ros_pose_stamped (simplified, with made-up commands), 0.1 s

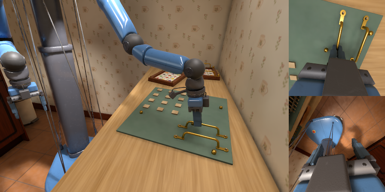R 160 -210 855, 0 0 -100, 0 -100 0, 94. L 670 302 849, 18 9 -98, 47 -88 0, 7. Base. Camera 945 -206 1233, -69 57 -44, 63 77 0
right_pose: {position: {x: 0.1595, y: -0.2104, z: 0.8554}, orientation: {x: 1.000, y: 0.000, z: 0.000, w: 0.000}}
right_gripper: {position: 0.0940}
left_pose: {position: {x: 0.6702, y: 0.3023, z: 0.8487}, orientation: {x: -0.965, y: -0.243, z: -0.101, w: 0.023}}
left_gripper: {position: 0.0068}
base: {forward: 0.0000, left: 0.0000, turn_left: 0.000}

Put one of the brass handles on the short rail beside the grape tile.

right_pose: {position: {x: 0.1595, y: -0.2104, z: 0.8553}, orientation: {x: 1.000, y: 0.000, z: 0.000, w: 0.000}}
left_pose: {position: {x: 0.6690, y: 0.3028, z: 0.8613}, orientation: {x: -0.965, y: -0.243, z: -0.101, w: 0.023}}
left_gripper: {position: 0.0000}
base: {forward: 0.0000, left: -0.0001, turn_left: 0.000}
